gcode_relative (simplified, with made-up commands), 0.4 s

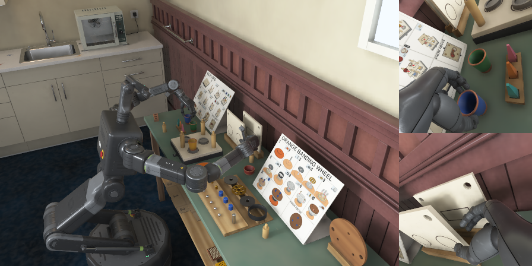R 706 -184 122, 0 91 -42, 100 0 -1, 31, tips 15 24 124, 24 70 125, 6 70 125, -10 40 66, -21 39 59. L 557 334 59, 0 0 -100, -57 82 0, 50, tips 15 -15 124, 24 -81 125, 6 -79 125, -10 -40 66, -21 -39 59. Base. Camera -83 -1591 1120, 30 81 -51, 93 -37 -4

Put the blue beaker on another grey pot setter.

T1 G91 G1 X0.0 Y0.0 Z0.0 A0.0 B0.0 C0.0 S31.4
T2 G91 G1 X-0.1 Y-0.2 Z-3.6 A0.0 B0.0 C0.0 S22.7
T2 M100 (thumb) 0.6 -12.5 -2.9
T2 M100 (index) -0.2 7.1 -0.8
T2 M100 (middle) 0.0 6.0 -1.4
T2 M100 (ring) 0.1 -0.2 -0.9
T2 M100 (little) 0.6 -0.3 -0.3
